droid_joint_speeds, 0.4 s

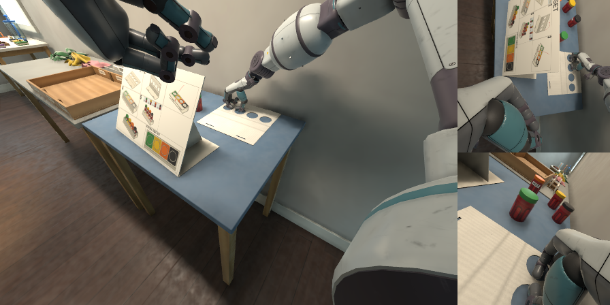R joints -8 130 5 82 -15 21 133, 821 -576 0, 2 -1 -100, 96 27 2, 1, tips 24 41 134, 27 71 136, 9 54 93. L joints 137 27 -63 123 -74 73 -34, 467 -189 362, -41 -83 -37, -60 -6 80, 0, tips 21 -46 153, 25 -70 155, 8 -54 93. Torso joints 273. Base. Head -40 42. Camera 243 -53 409, 57 -48 -67, -64 -77 0

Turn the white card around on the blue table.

[0.08, -0.02, -0.05, 0.07, -0.03, 0.01, -0.04, 1.00, 0.008, 0.044, -0.025, 0.010, -0.037, -0.027, 0.000, -0.003, -0.010, 0.21, -0.58, -0.23, -0.48, 0.21, 0.26, 0.15, 1.00, 0.000, 0.000, 0.000, 0.000, 0.000, 0.000, 0.000, 0.000, 0.000, 0.001, 0.000, 0.000, 0.000, 0.00, 0.00]
